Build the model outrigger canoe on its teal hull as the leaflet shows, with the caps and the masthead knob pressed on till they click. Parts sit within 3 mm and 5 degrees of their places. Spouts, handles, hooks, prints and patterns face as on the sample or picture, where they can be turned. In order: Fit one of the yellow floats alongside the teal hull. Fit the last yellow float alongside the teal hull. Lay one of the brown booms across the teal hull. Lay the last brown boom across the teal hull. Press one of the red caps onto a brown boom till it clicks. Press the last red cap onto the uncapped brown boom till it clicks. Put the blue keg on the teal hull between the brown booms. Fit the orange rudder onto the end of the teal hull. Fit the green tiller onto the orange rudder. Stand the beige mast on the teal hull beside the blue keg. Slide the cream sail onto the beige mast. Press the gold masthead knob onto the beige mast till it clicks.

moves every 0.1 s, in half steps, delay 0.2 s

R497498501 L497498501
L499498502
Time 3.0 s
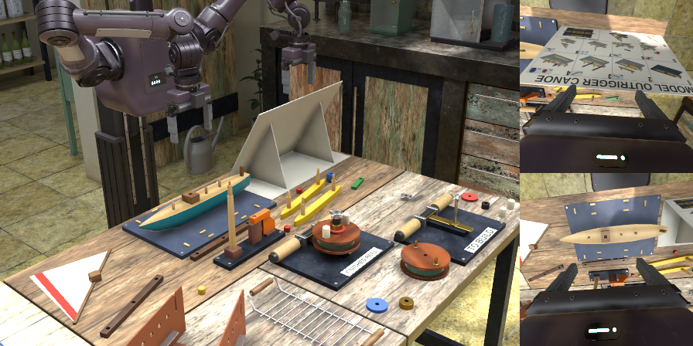C524 R452650643500600500566500575110e380570625 L526644724500600500566500575110e500560794

L505496504496502499500
L512494507493502497500
L521490512489504496500
L530488518485506494500e492512538
L535488520479508492500e488518549
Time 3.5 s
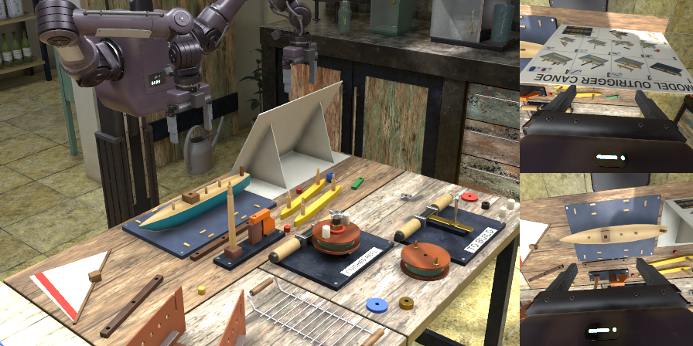C524 R452650643500600500566500575110e380570625 L528644725501600496567502574110e499562798

R497500501 L537488520476512491500e489528558
L540488519474514488500e492540561
L540492513471516487500e494550562
L538496506470520484500e495560560
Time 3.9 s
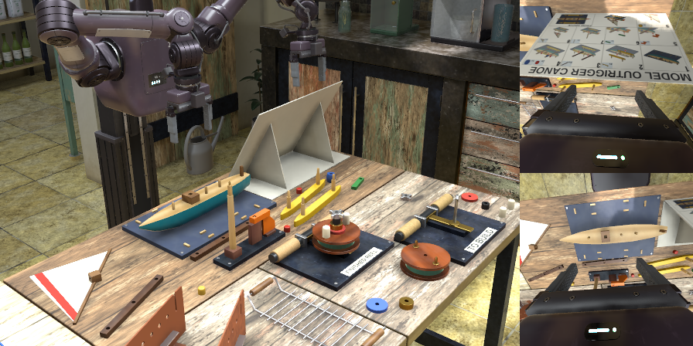C524 R452650643500600500566500575110e380570625 L537641729506598480573510568110e496569812

L533498497468522482500e499570555
L525500484467524481500e504580546
L518502468467526479500e507582537
L511502455468528477500e513584522
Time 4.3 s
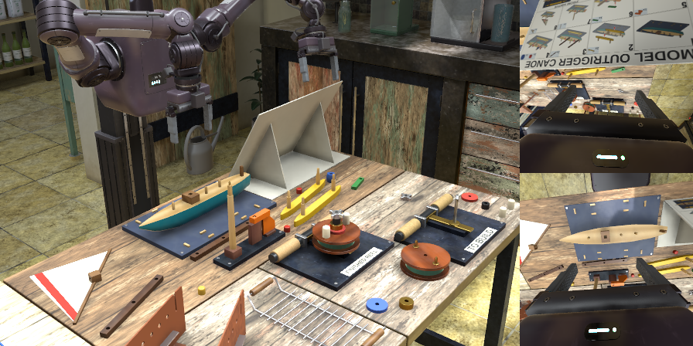C524 R452650643500600500566500575110e381570625 L545641729512589456584515553110e496585825

L502496439469530475500e520586510
L493492427469530474500e524584498
L485488422471528474500e530580488
L477482419474528473500e530572477
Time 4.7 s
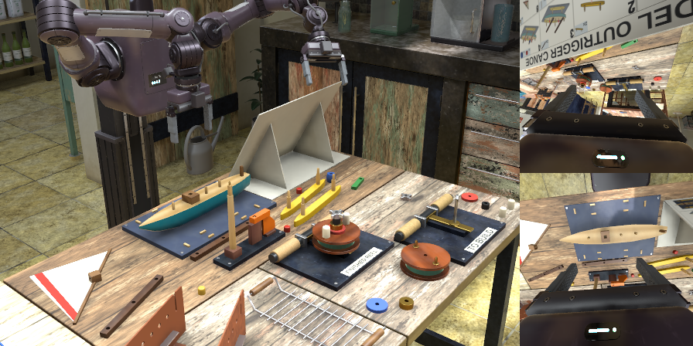C524 R452650643500600500566500575110e380570625 L548641720514575435594511532110e498599828

L471476419478528474500e532562471
L468474422479524475500e530556464
L465472427481522476500e529542464
L467478441486518482500e523532468
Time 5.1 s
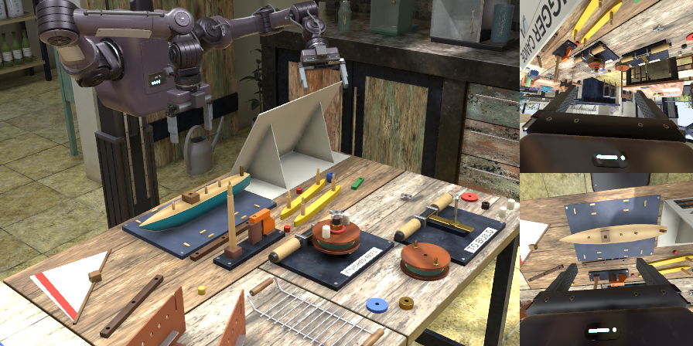C524 R452650643500600500566500575110e380570625 L544638702511558419599496510110e504614824

L471476453489514485500e519524471
L477484466492510488500e515518476
L484490481496506492500e511512483
L492494493
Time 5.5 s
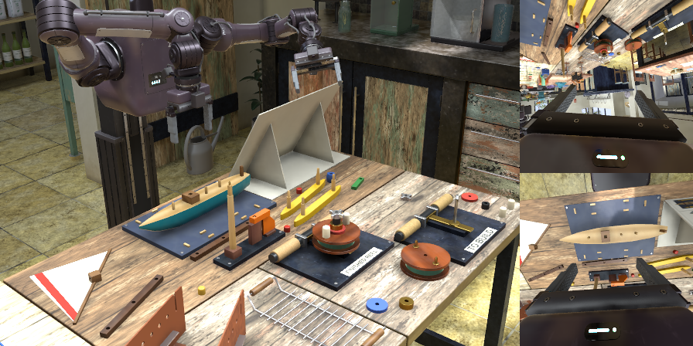C524 R452650643500600500566500575110e380570625 L537632687506546411598480496110e510621816

hold
hold
hold
hold
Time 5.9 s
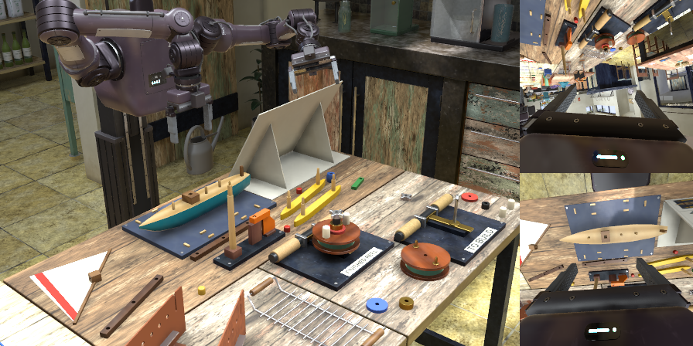C524 R452650643500600500566500575110e380570625 L536631685506545411597477495110e510622815

L497498503
L495496502
L495496502
hold
hold
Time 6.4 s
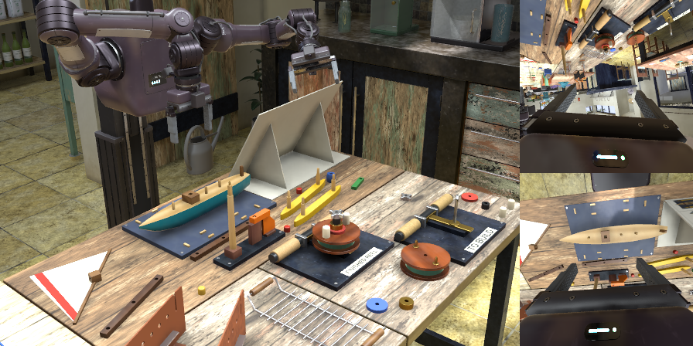C524 R452650643500600500566500575110e380570625 L536631685506545411597478495110e510622815

R498506489500492500460e500494504 L500512496505502498460
R498514476500484500460e499488508 L504528489512502496460
R500524455500472500460e499496502 L511548481521504495460
R500534438500460500500e500508494 L514566475530506494500
R500544421500448500460e503520486 L508588473541508492460
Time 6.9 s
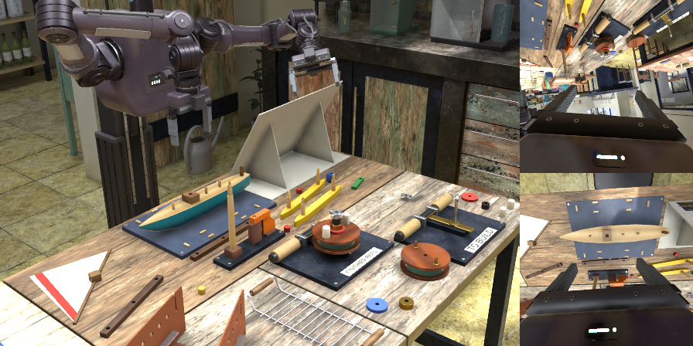C524 R452652641500600500561500579110e380568626 L537634684506549413597476493110e512624812

R500552410501440498460e507528481 L500602477547510490460
R498560408501436498460 L489608483548512490470e528498408
R499564412498436499472e520534482 L478610490550512493500e524480415
R499566418498436499500e523552474 L474610496550512493500e519470415
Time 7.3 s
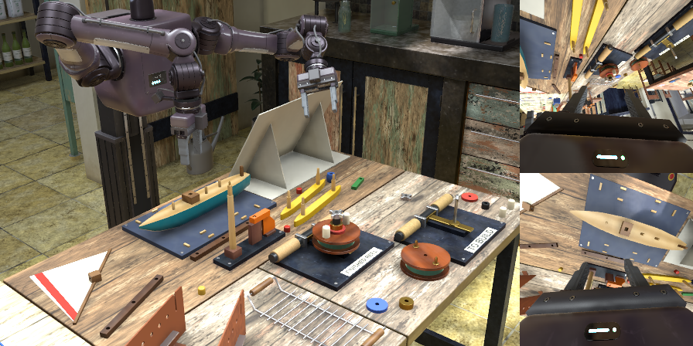C524 R453663622500600501522499598051e381574623 L539656678503574433594475478063e521628790

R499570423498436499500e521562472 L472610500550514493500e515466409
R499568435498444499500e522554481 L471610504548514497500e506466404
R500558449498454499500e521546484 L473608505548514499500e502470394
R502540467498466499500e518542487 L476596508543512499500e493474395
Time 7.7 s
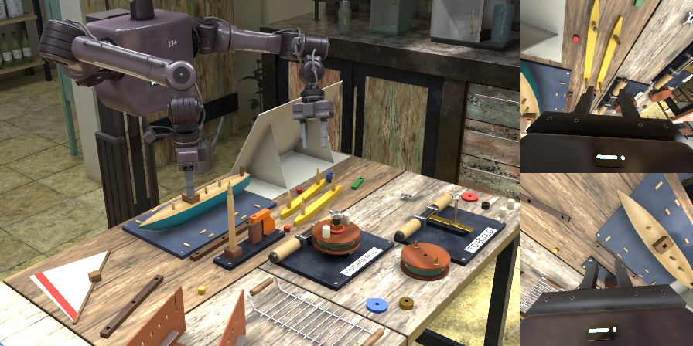C524 R453678603500600500474499597030e385585617 L534681677502594465590483460046e524621771

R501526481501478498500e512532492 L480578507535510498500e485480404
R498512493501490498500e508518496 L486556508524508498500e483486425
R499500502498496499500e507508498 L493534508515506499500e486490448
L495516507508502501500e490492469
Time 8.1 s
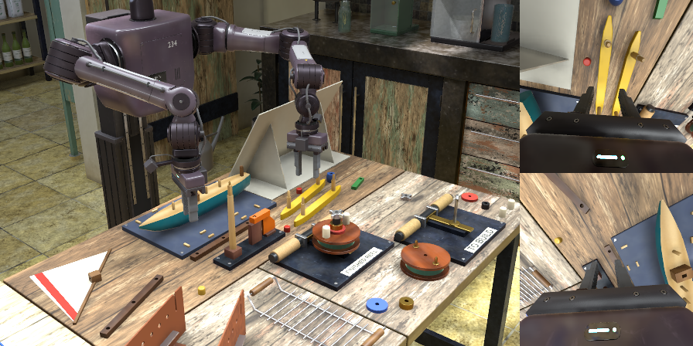C524 R454687596500600501454499589030e386591615 L530701677501600494586497449046e522616752

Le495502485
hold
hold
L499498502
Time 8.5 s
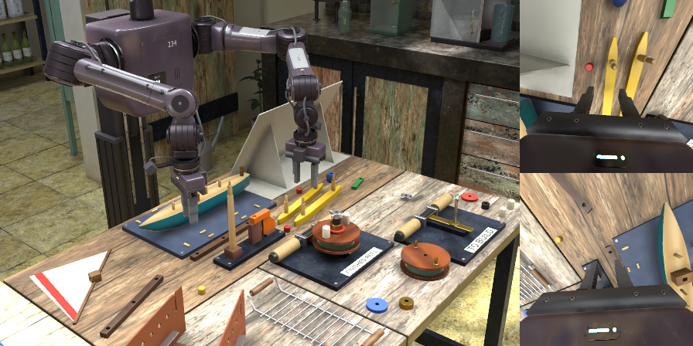C524 R454687596500600500452500588030e386592615 L529704678500600500585500447046e521615749

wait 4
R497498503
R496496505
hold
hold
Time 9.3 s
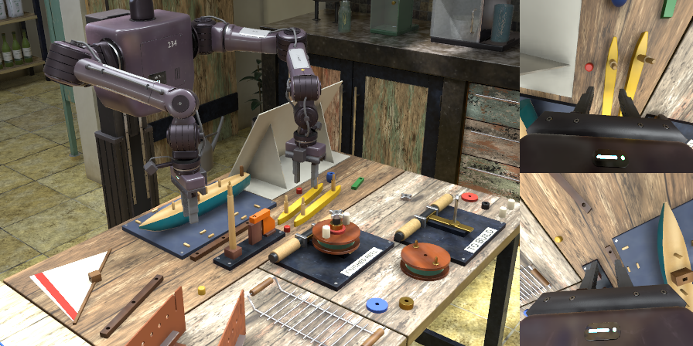C524 R454687596500600500453500588030e386592615 L529704678500600500585500447046e521616749

hold
L501504498500502500494
L500512494e493494478
L499526491e491496473
